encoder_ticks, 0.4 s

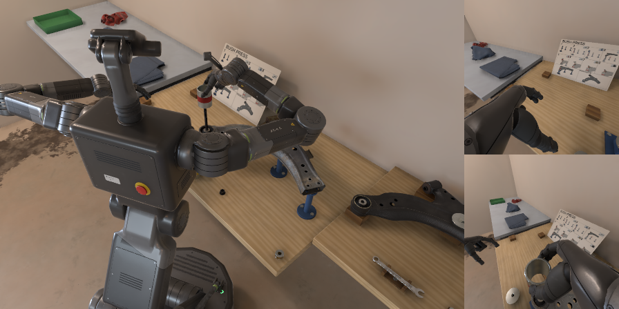R joints 81 42 -69 117 -108 59 -104, 439 -3 1123, -15 59 -79, 97 23 0, 50, tips 15 12 124, 24 77 125, 6 77 125, -10 43 56, -22 41 51. L joints 49 85 -62 123 53 -36 86, 441 300 990, 20 -54 -82, -94 -34 0, 88, tips 15 5 125, 24 -98 126, 7 -98 125, -10 -40 66, -21 -39 59. Torso joints 337. Base. Camera -579 -514 1833, 68 27 -68, 36 -93 -1
2974,2529,1266,3382,814,2721,864,50,15,12,124,24,77,125,6,77,125,-10,43,56,-22,41,51,2605,3018,1344,3453,2646,1634,3024,88,15,5,125,24,-98,126,7,-98,125,-10,-40,66,-21,-39,59,337,0,0,2048

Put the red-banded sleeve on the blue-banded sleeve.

2871,2538,1224,3388,706,2641,856,36,18,45,117,22,61,122,6,61,121,-11,42,56,-21,41,51,2605,3019,1344,3453,2647,1635,3024,88,15,6,124,24,-98,125,7,-98,125,-10,-40,66,-21,-39,59,337,0,0,2048
